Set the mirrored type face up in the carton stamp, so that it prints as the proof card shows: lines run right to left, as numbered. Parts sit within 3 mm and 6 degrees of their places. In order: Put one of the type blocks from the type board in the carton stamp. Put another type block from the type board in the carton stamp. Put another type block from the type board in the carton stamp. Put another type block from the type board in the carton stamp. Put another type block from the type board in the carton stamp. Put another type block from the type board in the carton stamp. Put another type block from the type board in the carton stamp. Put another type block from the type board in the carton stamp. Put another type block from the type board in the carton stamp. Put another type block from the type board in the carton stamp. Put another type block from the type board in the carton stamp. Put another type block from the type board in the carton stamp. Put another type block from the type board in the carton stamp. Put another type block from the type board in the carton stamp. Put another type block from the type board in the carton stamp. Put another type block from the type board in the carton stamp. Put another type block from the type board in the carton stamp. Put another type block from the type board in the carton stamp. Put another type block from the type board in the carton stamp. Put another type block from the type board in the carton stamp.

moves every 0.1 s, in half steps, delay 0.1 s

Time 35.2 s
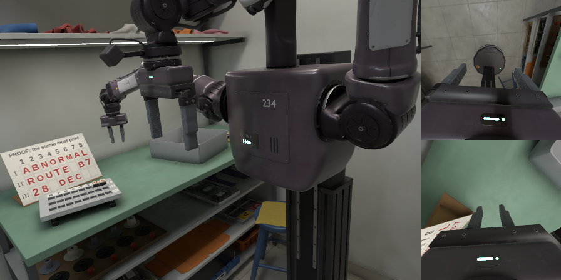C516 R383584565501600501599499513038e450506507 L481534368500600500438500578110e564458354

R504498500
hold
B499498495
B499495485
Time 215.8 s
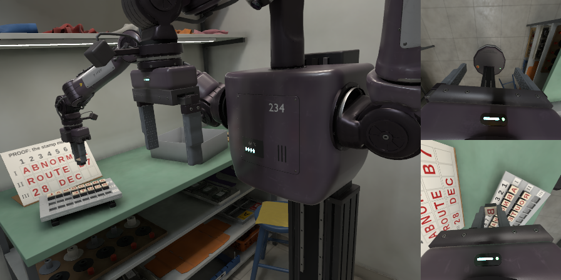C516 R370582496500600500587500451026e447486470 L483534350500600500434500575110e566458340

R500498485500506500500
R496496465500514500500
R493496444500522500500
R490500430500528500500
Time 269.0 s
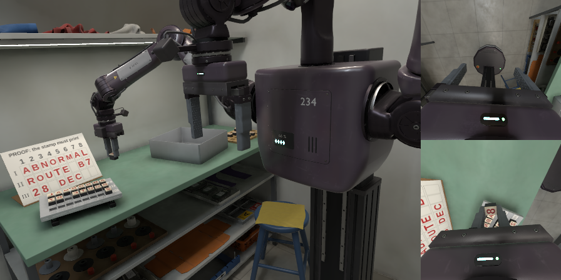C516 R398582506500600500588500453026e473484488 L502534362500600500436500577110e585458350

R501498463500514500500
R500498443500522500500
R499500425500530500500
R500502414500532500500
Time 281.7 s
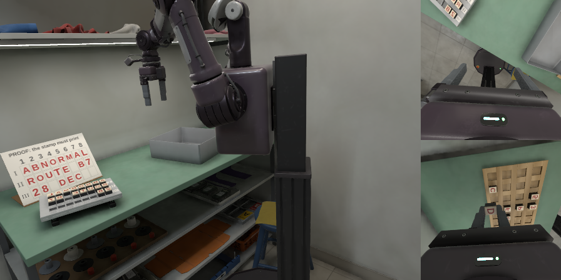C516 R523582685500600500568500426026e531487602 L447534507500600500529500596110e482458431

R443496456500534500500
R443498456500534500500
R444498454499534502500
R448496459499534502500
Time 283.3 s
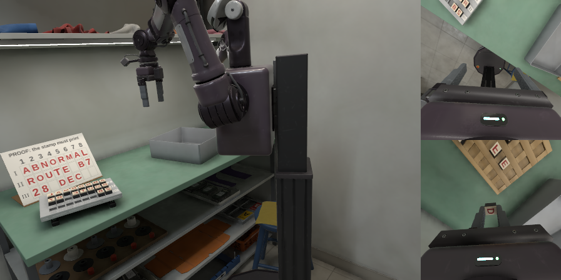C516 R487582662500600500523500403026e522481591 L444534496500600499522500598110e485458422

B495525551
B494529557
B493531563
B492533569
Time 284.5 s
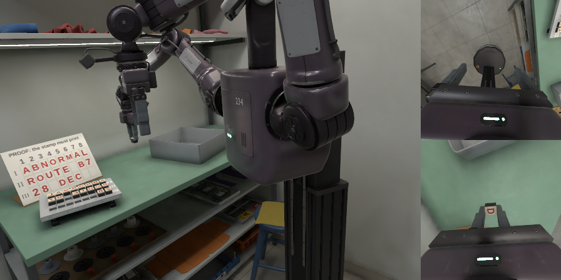C516 R398582550500600500577500436026e467481516 L463534393500600500459500591110e540458358

B494529559
B495526553
B495522545
B496518537
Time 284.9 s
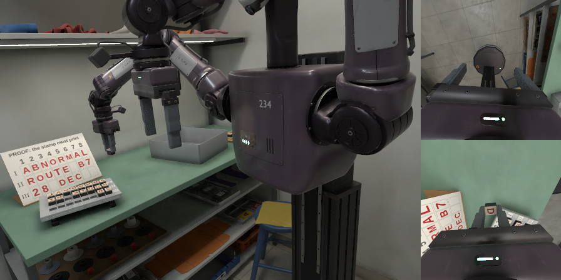C516 R388582514500600501587500450026e462481491 L479534369500600500444500583110e559458349

R502498501 B497513527
B499509517
B500504508
hold
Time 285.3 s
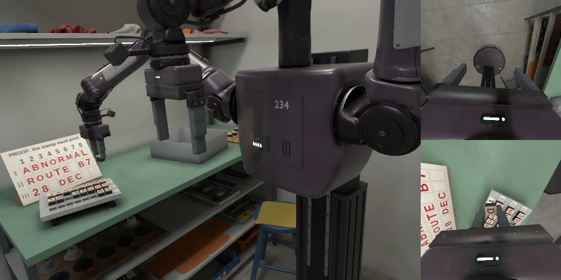C516 R386582501500600501589500455026e461481483 L485534362500600500439500580110e567458346

hold
hold
hold
hold
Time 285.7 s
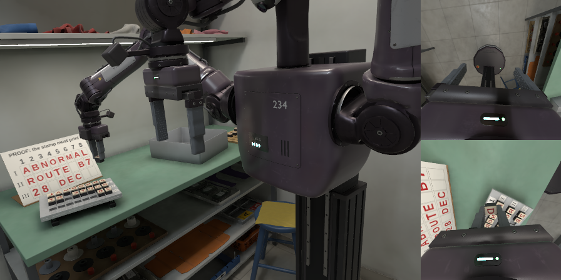C516 R386582501500600500589500455026e461481483 L485534362500600500439500580110e567458346

hold
hold
hold
hold
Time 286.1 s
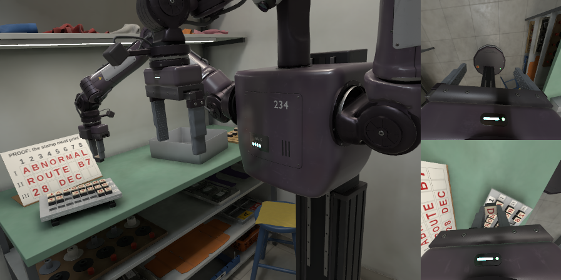C516 R386582501500600500589500455026e461481483 L485534362500600500439500580110e567458346

R504498482500506500500
R503496460500514500500
R502496437500524500500
R503498422500532500500e496506500
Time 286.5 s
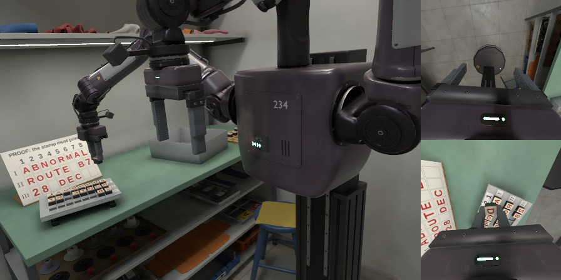C516 R386582493500600500584500446026e461480481 L485534362500600500439500580110e567458346

R502502413500534500500e491510500
R501506412500534500500e485514500
R502516413500534500500e478522499
R503526418499532502500
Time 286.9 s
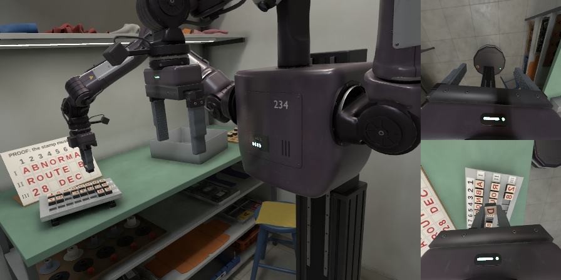C516 R385585471500600501564500423026e459483482 L485534362500600500439500580110e567458346

R503540431499526502500
R502550448498520499500
R502544472498512499500
R502530490
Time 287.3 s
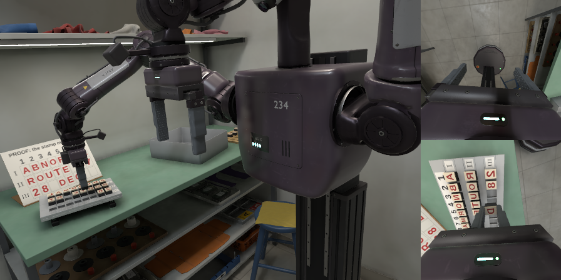C516 R385594462501600500554500416026e453489480 L485534362500600500439500580110e567458346

R503514497499500502500
hold
hold
hold
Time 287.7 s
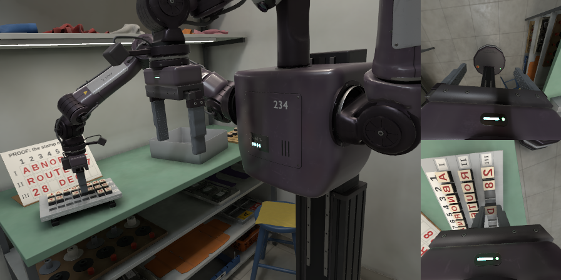C516 R385596461500600500554500416026e453490480 L485534362500600500439500580110e567458346

R503510499
R503524499
R502526501
R502522501
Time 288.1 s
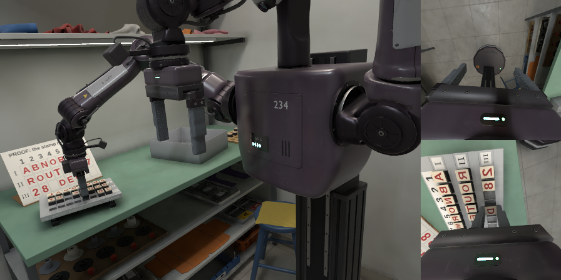C516 R385601461500600500554500416026e451492480 L485534362500600500439500580110e567458346

R504518500
R504512500500500500512
R503504499
hold
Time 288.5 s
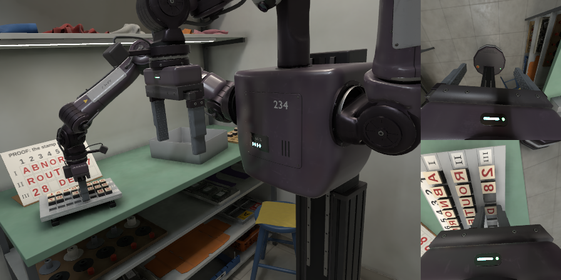C516 R385603461500600500554500416026e450493480 L485534362500600500439500580110e567458346

hold
hold
hold
hold
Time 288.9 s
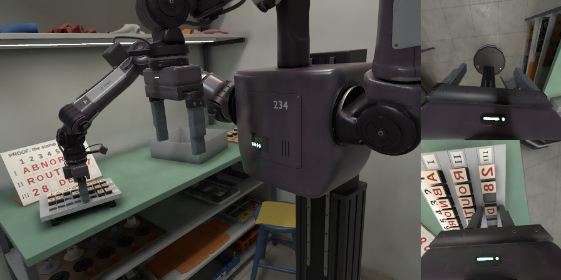C516 R385604461500600500554500416038e450493480 L485534362500600500439500580110e567458346

hold
R504478500
R503456503
R503436517
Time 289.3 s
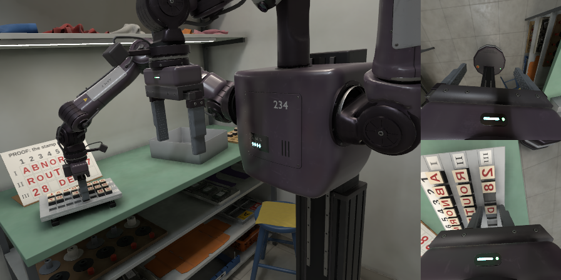C516 R385599462500600500554500416038e452491480 L485534362500600500439500580110e567458346

R505426537
R504436559
R502454578502498501500
R501470589502486501500
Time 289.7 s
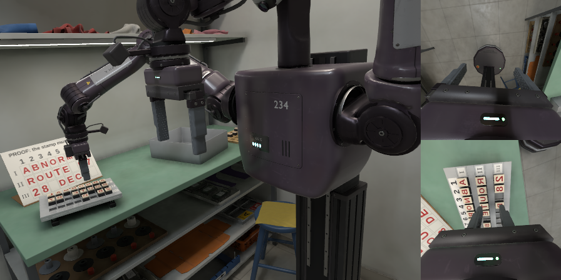C516 R385586474500600500554500416038e458485484 L485534362500600500439500580110e567458346

R501482593500472500500
R503490594500466500500
R503494594500466500500
R503496594500466500500
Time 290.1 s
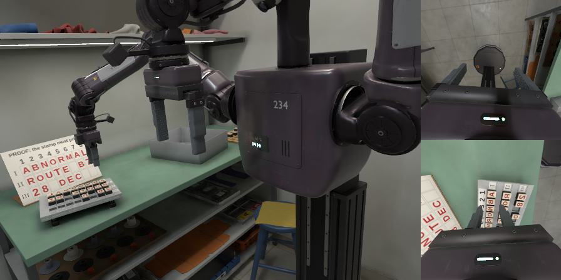C516 R385584495500600500573500431038e460485487 L485534362500600500439500580110e567458346

R503498594502466501500
R503498594502466501500
R503498594500466500500
R503498594500466500500
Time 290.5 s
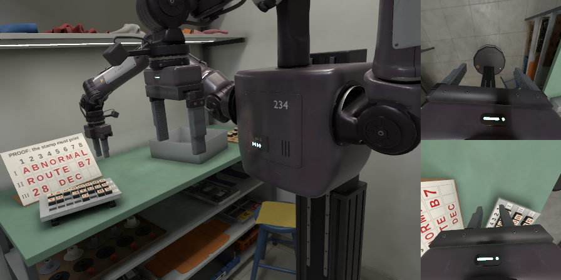C516 R385584517500600500588500453038e459488489 L485534362500600500439500580110e567458346

R504498592500466500500
R503498589502466501500
R504498583502466501500
R504498563500466500500
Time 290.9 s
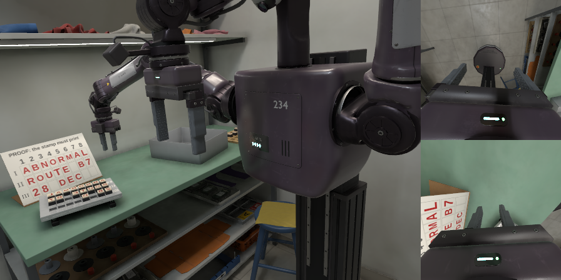C516 R385584537500600500598500478038e456495493 L485534362500600500439500580110e567458346

R503498541499468502500
R502496519501480503500
hold
R503496497
